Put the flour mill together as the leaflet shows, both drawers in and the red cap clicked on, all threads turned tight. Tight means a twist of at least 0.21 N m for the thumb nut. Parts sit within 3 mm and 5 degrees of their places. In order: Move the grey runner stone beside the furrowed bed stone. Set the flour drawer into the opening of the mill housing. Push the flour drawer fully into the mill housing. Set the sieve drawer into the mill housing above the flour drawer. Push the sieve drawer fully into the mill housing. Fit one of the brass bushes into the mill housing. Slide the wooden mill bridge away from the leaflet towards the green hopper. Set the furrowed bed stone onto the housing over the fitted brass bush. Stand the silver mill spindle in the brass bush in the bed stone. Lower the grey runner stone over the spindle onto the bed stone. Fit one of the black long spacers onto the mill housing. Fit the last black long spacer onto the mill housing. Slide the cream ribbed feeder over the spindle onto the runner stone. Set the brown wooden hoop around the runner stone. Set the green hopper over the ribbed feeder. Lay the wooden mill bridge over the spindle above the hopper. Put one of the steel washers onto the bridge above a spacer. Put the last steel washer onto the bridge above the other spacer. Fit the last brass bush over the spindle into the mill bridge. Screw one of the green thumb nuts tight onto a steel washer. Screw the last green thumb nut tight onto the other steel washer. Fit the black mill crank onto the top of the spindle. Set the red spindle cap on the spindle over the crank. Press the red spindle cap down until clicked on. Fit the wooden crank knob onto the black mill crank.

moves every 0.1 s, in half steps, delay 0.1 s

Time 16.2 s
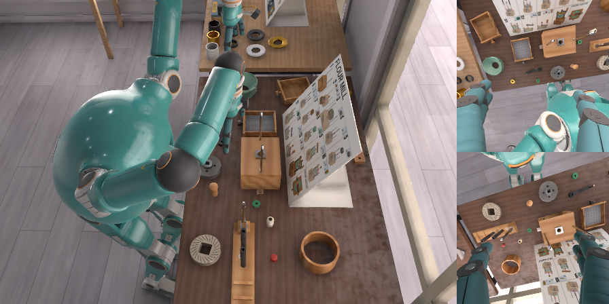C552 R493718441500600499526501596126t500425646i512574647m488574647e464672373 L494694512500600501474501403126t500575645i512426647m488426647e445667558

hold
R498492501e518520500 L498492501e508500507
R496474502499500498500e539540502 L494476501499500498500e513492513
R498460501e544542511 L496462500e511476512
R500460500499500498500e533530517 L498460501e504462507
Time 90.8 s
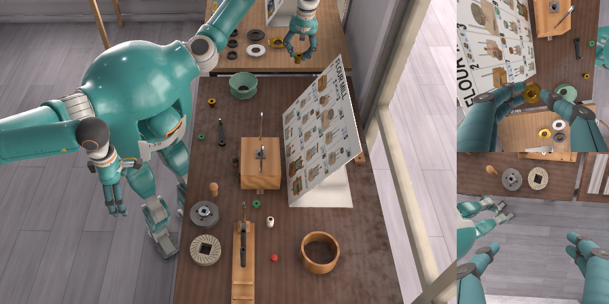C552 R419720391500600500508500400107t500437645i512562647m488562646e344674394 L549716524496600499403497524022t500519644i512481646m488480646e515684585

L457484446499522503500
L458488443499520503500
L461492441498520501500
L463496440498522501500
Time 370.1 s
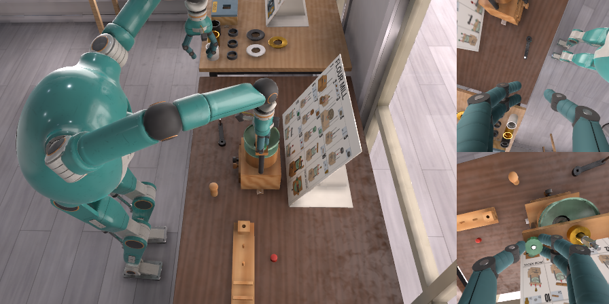C552 R516747450500600500530500595018t500482645i512516646m488517646e452674412 L467718532500600501403500474036t500526645i512474647m488474646e430683592

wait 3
Rt500510496i500494498m500492497
Rt500499500i500499500m500499500
Rt500499500i500502500m500502500
Rt500498500i500503500m500503500
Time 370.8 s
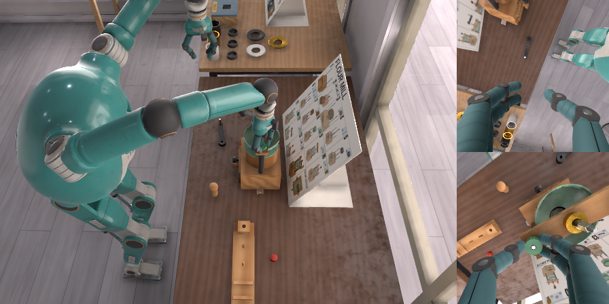C552 R516747450500600500549500587020t500480646i512517646m488517647e451673413 L467718532500600501403500474036t500526645i512474647m488474646e430683592

Rt500498500i500504500m500504500
Rt500496500i500505500m500506500
Rt500496500i500505500
hold
Rt500499500
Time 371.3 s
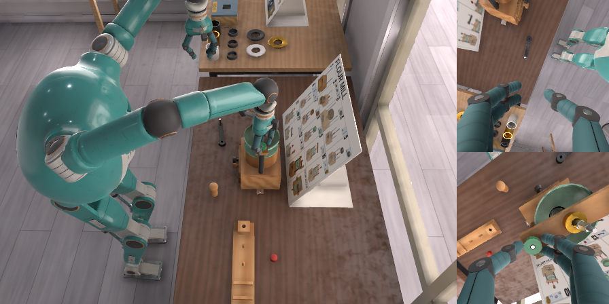C552 R516747450500600500548500587028t500476646i512521646m488522647e451673413 L467718532500600501403500474036t500526645i512474647m488474646e430683592

hold
R500500500500476500500
R500498500500432500500
R502498499500400500500
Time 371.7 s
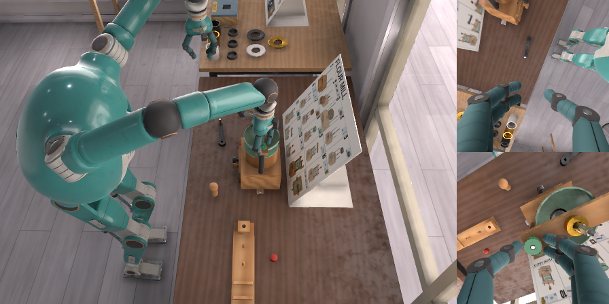C552 R516747450500600500536500593033t500474646i512524646m488524647e452673413 L467718532500600501403500474036t500526645i512474647m488474646e430683592

R502500499500390500500
R502502499500388500500
R502500499500388500500e504512489
R501500502500390500500
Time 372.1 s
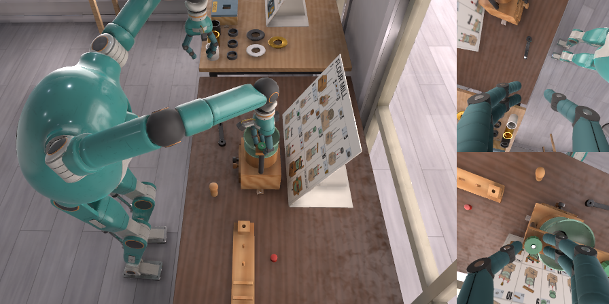C552 R516747450500600500456500590033t500474646i512524646m488524647e453677409 L467718532500600501403500474036t500526645i512474647m488474646e430683592

R501498502500388500500
R501498502502388499500
R501500502502388499500
R500502500499388498500
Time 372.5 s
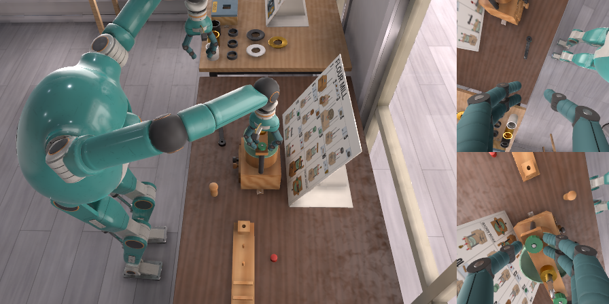C552 R516747450500600501404500527033t500474646i512524646m488524647e455680407 L467718532500600501403500474036t500526645i512474647m488474646e430683592

R501500502499388498500e503508496
R499500503500390500500
R499500503500390500500
R498502501500388500500
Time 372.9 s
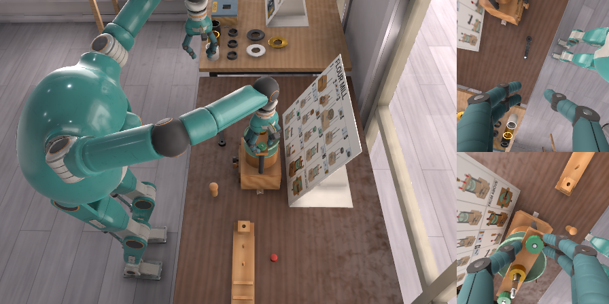C552 R516747451500600500415500447033t500474646i512524646m488524647e456683406 L467718532500600501403500474036t500526645i512474647m488474646e430683593

R497500499500388500500
R498500501500388500500
R498500501500388500500e503508496
R498500501500390500500
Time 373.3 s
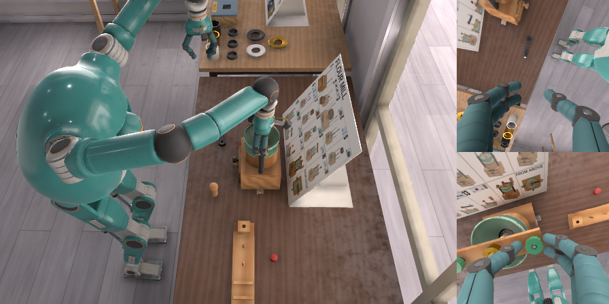C552 R516747450500600500473500404033t500474646i512524646m488524647e457686404 L467718532500600501403500474036t500526645i512474647m488474646e430683592

R500500500500390500500
R499502498500388500500
R499500498500388500500
R499500498502388499500e500506491
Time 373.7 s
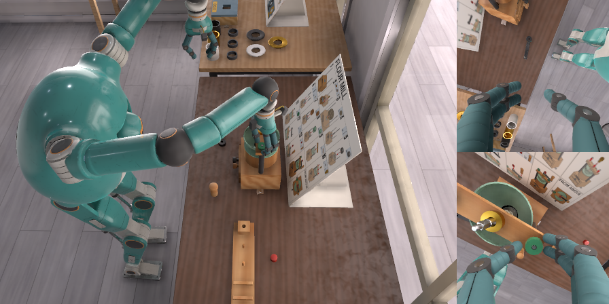C552 R516747450500600500562500422033t500474646i512524646m488524647e457688403 L467718532500600501403500474036t500526645i512474647m488474646e430683592

R499500498500390500500
R499500498500390500500
R500500500500388500500
R501500497500412500500t500505500i500493501m500495500
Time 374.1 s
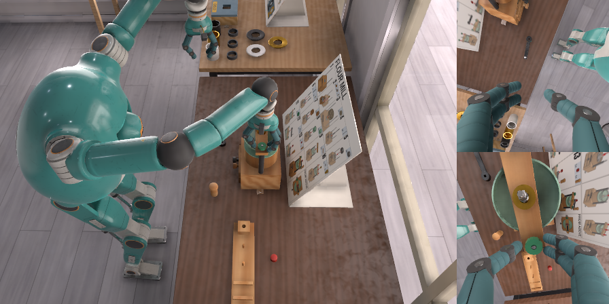C552 R515747450500600500600500493033t500474646i512524646m488524647e458690402 L467718532500600501403500474036t500526645i512474647m488474646e430683592

R499500498500458500500i500490501
Rt500505500i500496500m500495500
Rt500505500i500495500m500495500
Rt500503500i500499499m500495500
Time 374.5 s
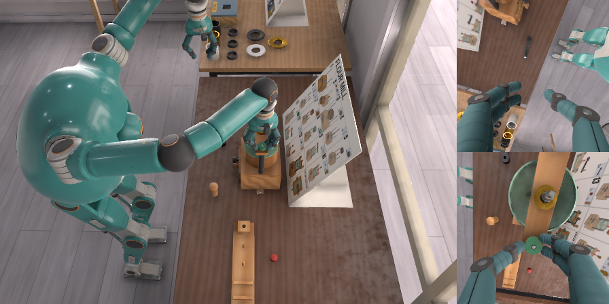C552 R515747450500600500597500522023t500479646i512519647m488520647e458692401 L467718532500600501403500474036t500526645i512474647m488474646e430683592

Rt500505498i500495498m500497499
Rt500514494i500488495m500490496
Rt500522490i500482493m500484493
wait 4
R502498499
hold
hold
R502498499500546500500
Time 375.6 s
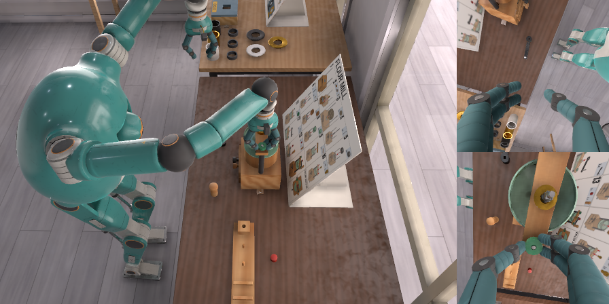C552 R515747450500600500598500522018t500482645i512516646m488517646e458692401 L467718532500600501403500474036t500526645i512474647m488474646e430683592

R502498499500592500500e496484504
R503498501500610500500
R503498501500614500500
R503498501500614500500
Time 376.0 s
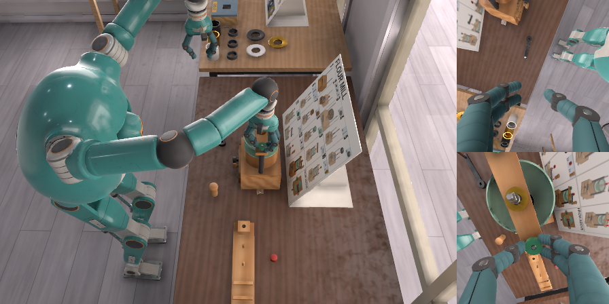C552 R516747450500600500591500459018t500482645i512516646m488517646e458690402 L467718532500600501403500474036t500526645i512474647m488474646e430683593

R501498502500612500500
R500498500500610500500
R502498499500612500500
R503498501500612500500e496484509
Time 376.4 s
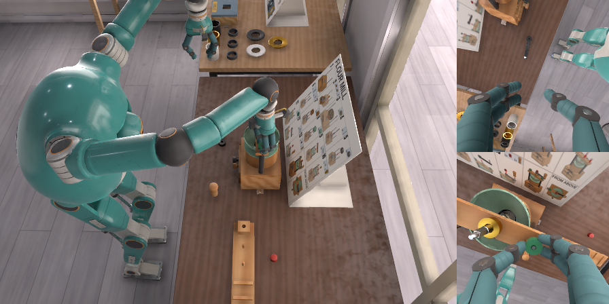C552 R516747450500600500530500405018t500482645i512516646m488517646e457688403 L467718532500600501403500474036t500526645i512474647m488474646e430683592

R501498502500610500500
R501498502500612500500
R502498499500610500500
R502498499500612500500
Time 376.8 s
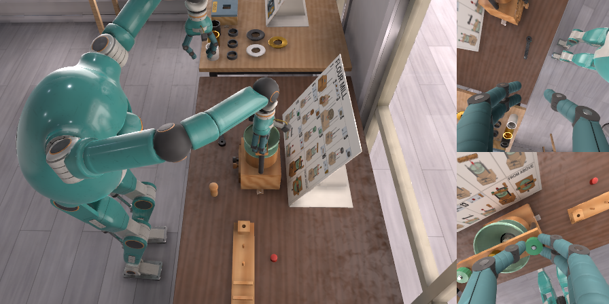C552 R516747450500600500450500414018t500482645i512516646m488517646e456685404 L467718532500600501403500474036t500526645i512474647m488474646e430683592

R500498500500612500500
R500498500500612500500e496482509
R500498500500612500500
R501498502500612500500t500519492i500485495
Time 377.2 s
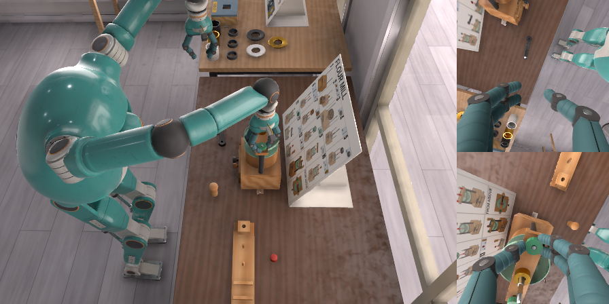C552 R516747450500600500402500480018t500482645i512516646m488517646e456683405 L467718532500600501403500474036t500526645i512474647m488474646e430683592

R500498500500612500500
R500498500500612500500
R500498500500612500500e493482513
R500500500500612500500t500518492i500485494m500486495
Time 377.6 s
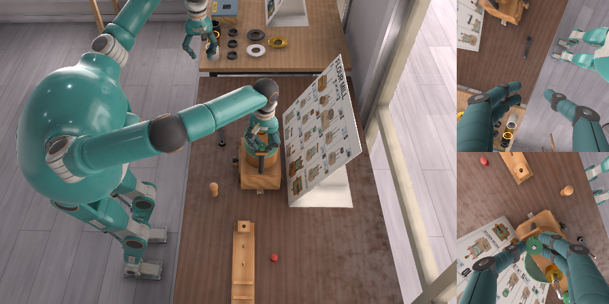C552 R516747450500600500420500559018t500482645i512516647m488517646e454680407 L467718532500600501403500474036t500526645i512474647m488474646e430683592

R501500502500612500500
R501498502500612500500
R501498502500612500500
R501500502500612500500e492482520
